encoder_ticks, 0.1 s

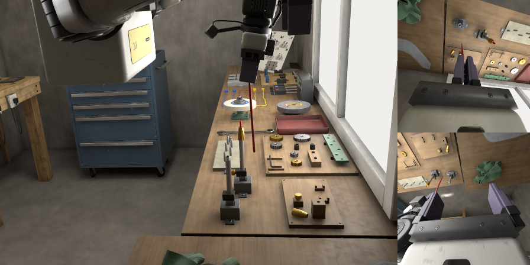R joints 101 41 -84 119 104 -98 80, 424 -146 488, 0 0 -100, 0 -100 0, 94. L joints 110 15 -113 122 110 -64 96, 335 5 364, -19 -1 -98, 0 100 -1, 5. Torso joints 670. Camera 327 -931 555, -12 94 -33, 99 10 -7
3198,2516,1098,3405,3232,936,2954,94,3301,2223,766,3431,3303,1321,3136,5,670

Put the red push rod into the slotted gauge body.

3198,2515,1097,3405,3232,936,2955,94,3323,2192,788,3481,3329,1340,3205,0,670
